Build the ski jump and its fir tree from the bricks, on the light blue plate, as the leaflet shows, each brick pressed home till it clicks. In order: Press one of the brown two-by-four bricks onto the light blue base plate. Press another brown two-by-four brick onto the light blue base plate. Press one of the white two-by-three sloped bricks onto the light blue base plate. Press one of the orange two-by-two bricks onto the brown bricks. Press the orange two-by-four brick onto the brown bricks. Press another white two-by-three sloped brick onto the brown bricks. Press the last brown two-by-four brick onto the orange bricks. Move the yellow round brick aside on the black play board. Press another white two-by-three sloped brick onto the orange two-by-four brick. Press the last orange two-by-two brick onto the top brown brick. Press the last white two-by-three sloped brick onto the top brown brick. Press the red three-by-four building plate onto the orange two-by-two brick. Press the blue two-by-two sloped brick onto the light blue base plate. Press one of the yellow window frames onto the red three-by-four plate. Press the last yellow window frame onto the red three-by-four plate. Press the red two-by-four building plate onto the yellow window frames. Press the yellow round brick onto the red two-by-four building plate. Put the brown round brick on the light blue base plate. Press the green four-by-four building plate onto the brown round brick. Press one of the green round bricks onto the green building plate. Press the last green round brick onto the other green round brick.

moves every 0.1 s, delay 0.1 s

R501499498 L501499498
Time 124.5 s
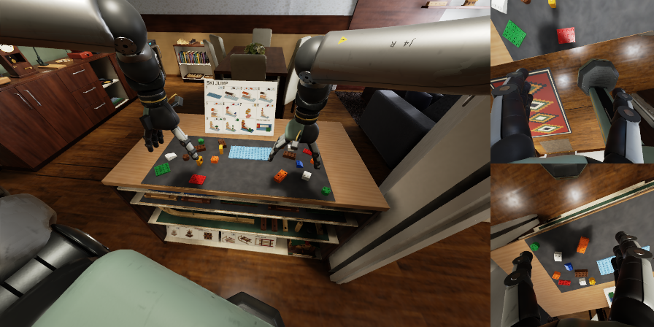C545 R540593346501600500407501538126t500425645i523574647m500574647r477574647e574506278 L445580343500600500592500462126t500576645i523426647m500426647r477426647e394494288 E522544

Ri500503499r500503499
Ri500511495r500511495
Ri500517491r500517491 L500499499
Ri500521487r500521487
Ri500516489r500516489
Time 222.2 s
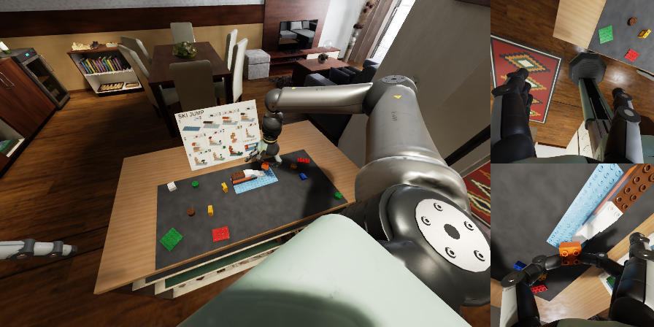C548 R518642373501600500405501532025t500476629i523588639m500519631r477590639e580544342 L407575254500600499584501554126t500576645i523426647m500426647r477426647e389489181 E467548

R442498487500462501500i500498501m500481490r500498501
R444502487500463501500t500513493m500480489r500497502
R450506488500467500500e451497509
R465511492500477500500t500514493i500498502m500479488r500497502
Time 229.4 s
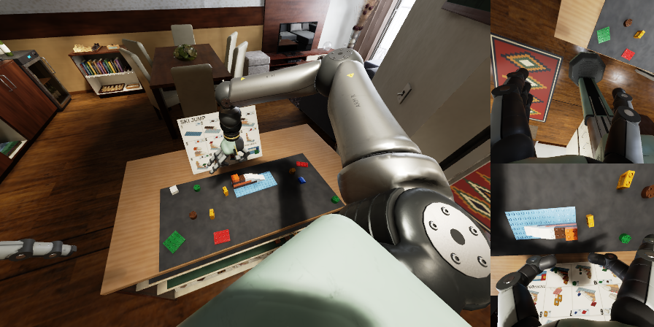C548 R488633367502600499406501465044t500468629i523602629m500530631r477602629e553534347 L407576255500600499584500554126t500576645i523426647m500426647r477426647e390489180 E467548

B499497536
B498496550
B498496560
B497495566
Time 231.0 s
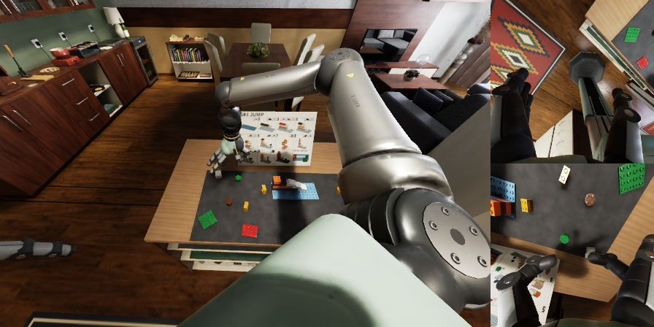C548 R488633367502600499406501465044t500468629i523602629m500530631r477602629e553534347 L407576254500600499584500554126t500576645i523426647m500426647r477426647e390489181 E467548

hold
R499510501
R495522503500501500500
R488533509500502500500
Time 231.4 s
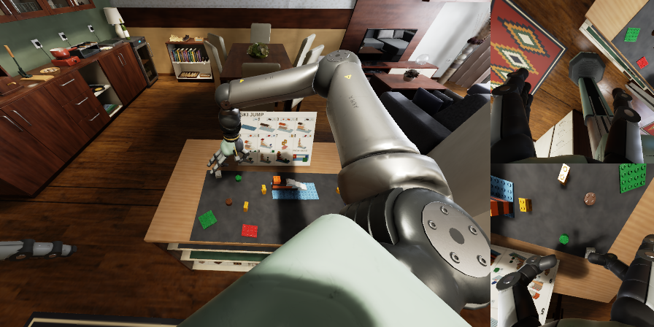C548 R487638368502600499406501465044t500468629i523602629m500530631r477602629e551537348 L407575255500600499584500554126t500576645i523426647m500426647r477426647e389489181 E467548

R479538516501503501500
R471539523501504501500
R466538528501505501500
R464534528501505501500
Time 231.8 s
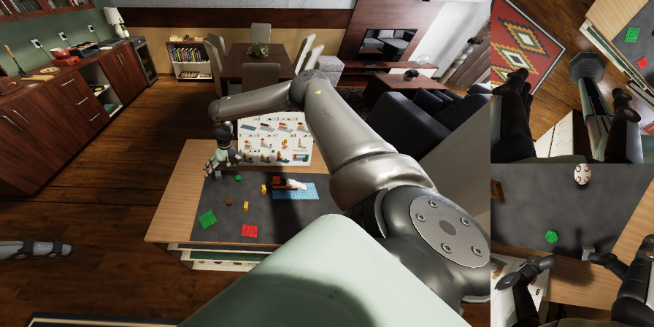C548 R473657379501600499404501472044t500468629i523602629m500530631r477602629e534549348 L407576254500600499584501554126t500576645i523426647m500426647r477426647e390489181 E467548

R467529526501505501500
R476523520
R484517513501502501500
R492508506
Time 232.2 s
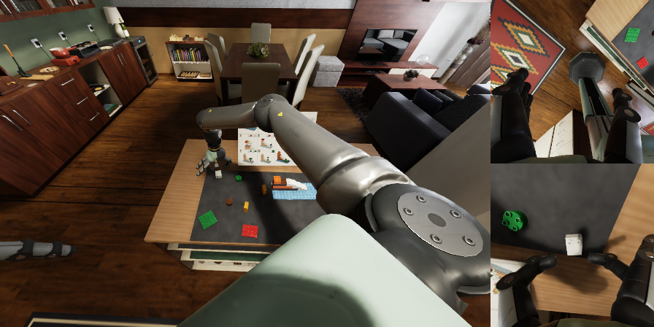C548 R464666386500600499403500476044t500468629i523602629m500530631r477602629e515560342 L408576254500600499584500554126t500576645i523426647m500426647r477426647e390489181 E467548

hold
R502499500
hold
hold
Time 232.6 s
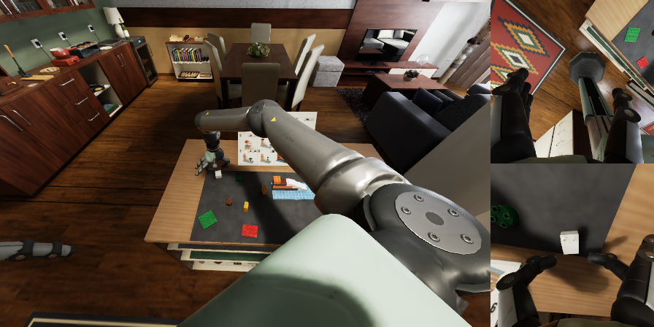C548 R463667387500600500403500476044t500468629i523602629m500530631r477602629e514561342 L407575254500600499584500554126t500576645i523426647m500426647r477426647e390489181 E467548

hold
hold
hold
R502499498
hold
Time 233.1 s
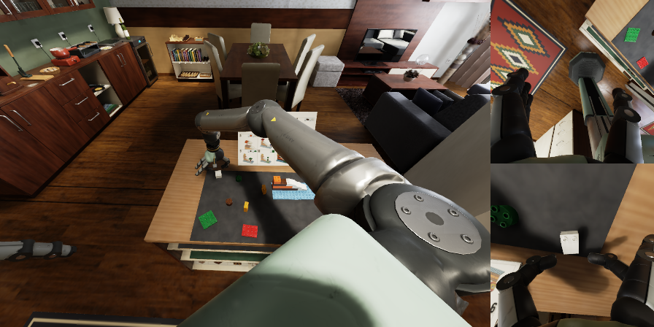C548 R463667387500600500403500476044t500468629i523602629m500530631r477602629e514561342 L407576254500600499584500554126t500576645i523426647m500426647r477426647e390489181 E467548

hold
hold
R502504499500501500500
R503509499
R503514499500501500500
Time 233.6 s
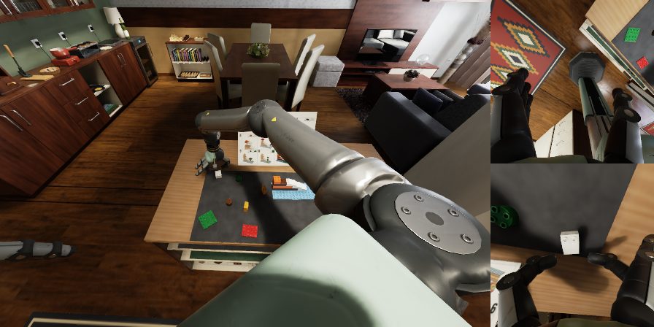C548 R463668387500600500403500477044t500468629i523602629m500530631r477602629e514562342 L407576254500600499584500554126t500576645i523426647m500426647r477426647e390489181 E467548

R501515499501501500500t500503500m500498500
R501513498t500507500m500495500
R502508499t500510500m500492500
R502504499t500512500m500490500
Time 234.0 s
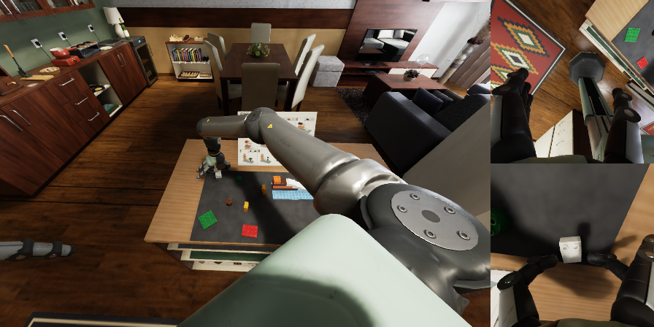C548 R464674387500600500402500478038t500472629i523602629m500527631r477602629e512566340 L407576254500600499584500554126t500576645i523426647m500426647r477426647e390489181 E467548

Rm500489500
R501499499t500507499m500495500
Rt500498498m500494497
Rt500505494i500497502m500484490r500497503
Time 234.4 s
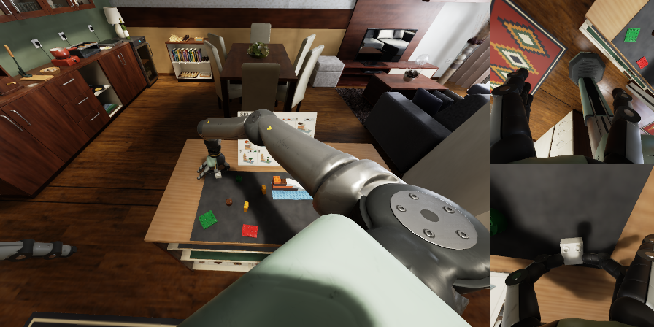C548 R464675387500600500402500478025t500479631i523602629m500522632r477602629e512567340 L407576254500600500584500554126t500576645i523426647m500426647r477426647e390489181 E467548

Rt500511490i500494505m500475483r500494505
Rt500515490i500492506m500474483r500494505
R502497499t500518490i500494505m500473484r500494505
R503487498500501500500i500496503r500494505e503489503
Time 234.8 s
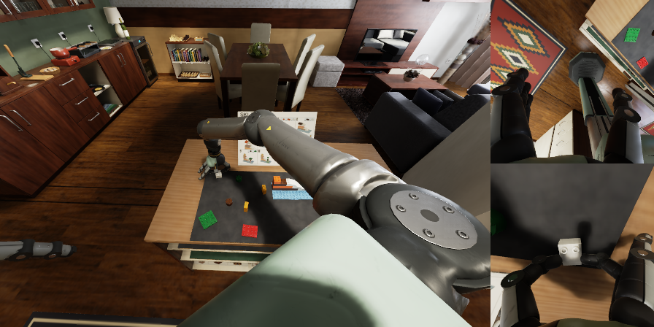C548 R464675387500600500403500478025t500476629i523591638m500519629r477596634e512567340 L407576254500600499584500554126t500576645i523426647m500426647r477426647e390489181 E467548

R506475497500503500500t500519489i500498501r500493505
R517465495500509500500r500493504
R529459492499516500500r500493504
R542459489499524500500i500496502r500493504
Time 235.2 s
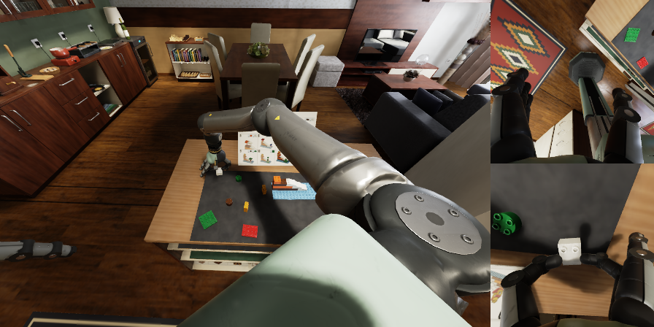C548 R470661385500600501400500491025t500476630i523589640m500519630r477588640e526555346 L408576254500600499584500554126t500576645i523426647m500426647r477426647e390489181 E467548

R551463486499529500500i500495503r500493504e563478510
R555469486499532500500i500494503r500493504e564485505
R557474485499534500500e564491499
R559479484499534500500t500519488i500496502r500497501e562486493
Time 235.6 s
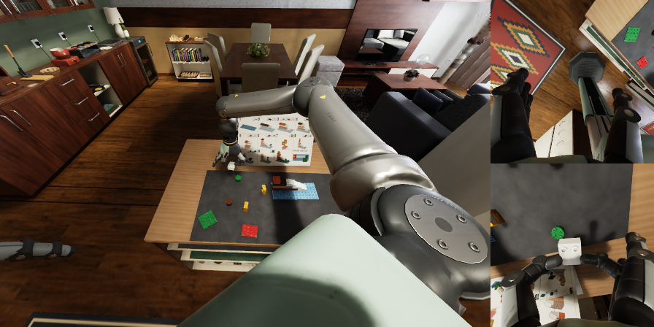C548 R493647379500600501408500538025t500476630i523583643m500519630r477580644e555548348 L407575254500600499584500554126t500576645i523426647m500426647r477426647e389489181 E467548

R559481484499535500500i500496502e557486489
R561483483498536500500e559494484
R561486483499536500500i500497501r500499500e554494480
R561490483499536500500e554497475
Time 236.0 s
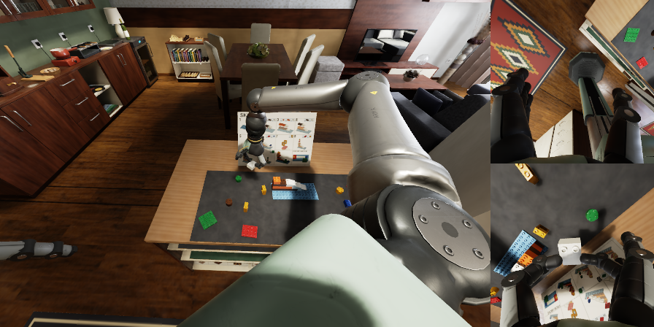C548 R516641373500600501435499576025t500476630i523580645m500519630r477579645e582544341 L407576254500600499584500554126t500576645i523426647m500426647r477426647e389489181 E467548

R560491484499536500500
R561497483498537500500
R557504485499534500500
R538523490499523499500
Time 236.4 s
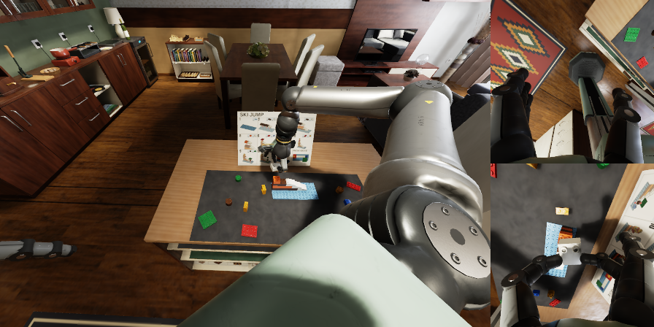C548 R543639366499600500485500599025t500476630i523578645m500519630r477578645e605548327 L407575255500600499584500554126t500576645i523426647m500426647r477426647e389489181 E467548

R517540495499511499500
R504541499
R500532499
R499517499
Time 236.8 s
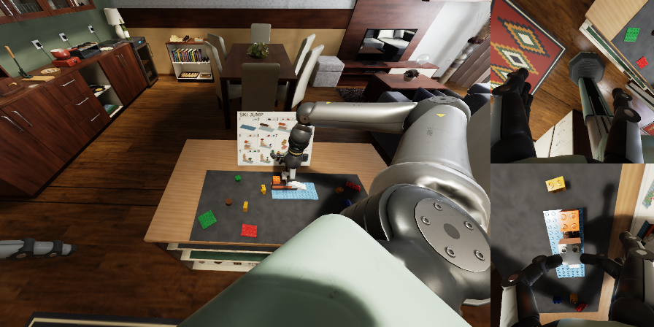C548 R550655364500600499500501600025t500476630i523578645m500519630r477578645e605552327 L407576255500600499584501554126t500576645i523426647m500426647r477426647e389489181 E467548

hold
hold
hold
hold
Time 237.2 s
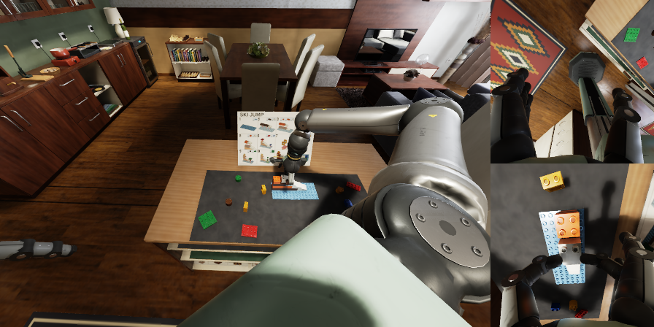C548 R550657364500600500500500600025t500476630i523578645m500519630r477578645e604552327 L407575255500600499584501554126t500576645i523426647m500426647r477426647e389489181 E467548

hold
R498499499
R498499499
hold
